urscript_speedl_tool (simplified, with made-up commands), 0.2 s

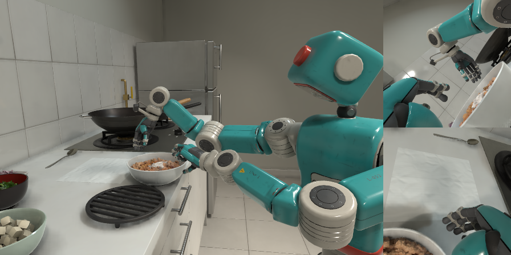R -161 216 805, -4 87 -49, -63 36 69, 39, tips 10 7 82, 14 57 83, 3 55 82, -9 59 81, -18 55 72. L -31 225 668, -59 62 53, 44 79 -43, 47, tips 10 -6 82, 15 -67 83, 4 -58 83, -7 -26 43, -14 -26 39. Camera 307, 0 20 98, 100 2 0

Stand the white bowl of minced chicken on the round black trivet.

right: speedl(in_tool([-0.018, 0.012, 0.056, 0.00, 0.00, 0.00]), a=5)
right: rq_move(133)
right: set_thumb([0.000, 0.009, 0.000])
right: set_index([0.000, -0.013, 0.000])
right: set_middle([0.000, -0.016, 0.000])
right: set_ring([0.000, -0.018, 0.000])
right: set_little([0.000, -0.021, -0.001])
left: speedl(in_tool([0.007, 0.013, 0.056, 0.00, 0.00, 0.00]), a=5)
left: rq_move(89)
left: set_thumb([0.000, -0.012, 0.000])
left: set_index([0.000, 0.000, 0.000])
left: set_middle([0.000, 0.017, 0.000])
left: set_ring([0.000, 0.000, 0.000])
left: set_little([0.000, 0.000, 0.000])
